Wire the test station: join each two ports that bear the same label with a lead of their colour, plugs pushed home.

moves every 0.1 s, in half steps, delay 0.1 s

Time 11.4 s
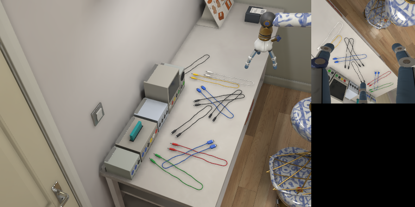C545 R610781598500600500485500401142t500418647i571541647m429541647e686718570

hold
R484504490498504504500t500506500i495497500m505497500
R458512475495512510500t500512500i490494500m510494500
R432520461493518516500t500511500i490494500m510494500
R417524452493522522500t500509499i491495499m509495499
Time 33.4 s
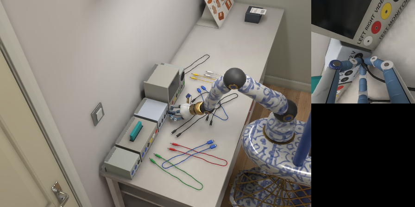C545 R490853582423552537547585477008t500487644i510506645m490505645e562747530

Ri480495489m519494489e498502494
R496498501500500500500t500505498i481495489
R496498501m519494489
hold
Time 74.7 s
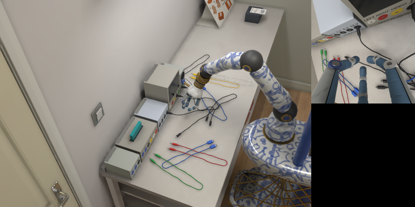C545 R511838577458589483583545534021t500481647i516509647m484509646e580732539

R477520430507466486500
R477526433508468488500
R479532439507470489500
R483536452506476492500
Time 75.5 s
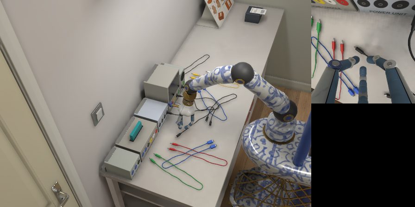C545 R504850554479595479568530567021t500481647i516509647m484509646e569739529

R500498500
hold
hold
R485520489502504499500
R473540478505506496500
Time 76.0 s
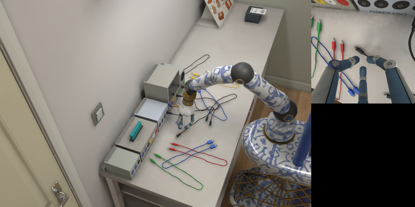C545 R504849554479595479568530566021t500481647i516509647m484509646e569739529

R475546477505506496500
R483538486502506499500
R492526494
R497516497
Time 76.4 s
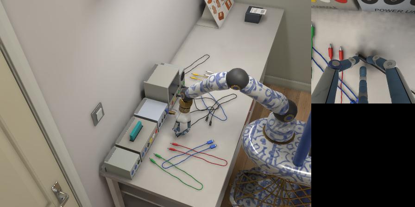C545 R499858550480596482572527564021t500481647i516509647m484509646e563745526

R500510500
R500508500502500499500
R497508497
R498506494503500497500
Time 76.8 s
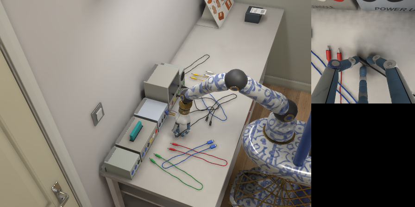C545 R498860550480596482572527564021t500482646i516509647m484509646e562747527

R496506493505500496500
R495506494503500495500
Rt500498501
hold
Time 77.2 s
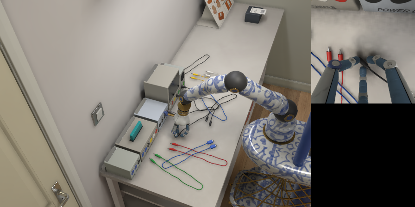C545 R497860549481597484573524564021t500482646i516509647m484509646e562747525

Rt500498501
hold
Ri497499500m502499500
R500506500497500503500i496498500m504498500
R500506500495500507500i495498500
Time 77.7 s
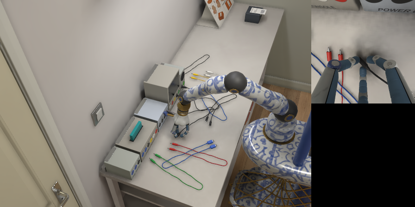C545 R497860549482597484573524564021t500482646i516509647m484509646e561748524

R500506500491500511500t500499500i496498500m504498500
R499506498486498514500i496498500m504498500
R499506498488498513500t500501500i499500500m501500500
R499506498491500511500t500505499i496498498m504499498
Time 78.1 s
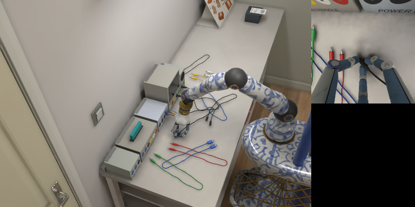C545 R497860549474594478570534562014t500481646i511506646m488506646e563746530

R497502497494500505500t500508497i492496496m508497496
R499498498t500508496i491496495m509496495
Ri490495494m510495495
Rt500505498
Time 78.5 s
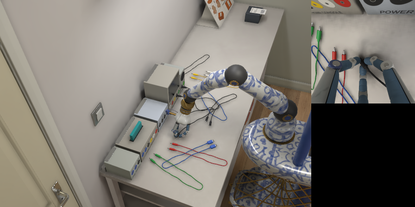C545 R497860548470592474569540561011t500485645i510505646m488506646e564745533

Rt500503499
R502498499
Ri490497495m510496495
hold
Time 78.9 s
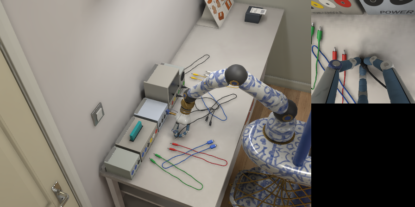C545 R497860548470592474569540561010t500485645i510504645m489506645e564745533

Rt500506498i488496494m512495494
R500492500t500509496i483494490m517492490
R501484502t500510495i482493489m518492489
R501476502500502503500
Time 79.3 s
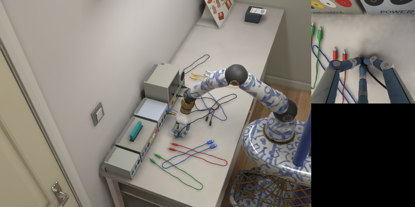C545 R497860548470592474569540561009t500486645i510504645m489506645e564745533

R500470503498506504500
R501468504498516510500t500508496i482494489
R501470507499524517500m518492488
R502474512500530521500
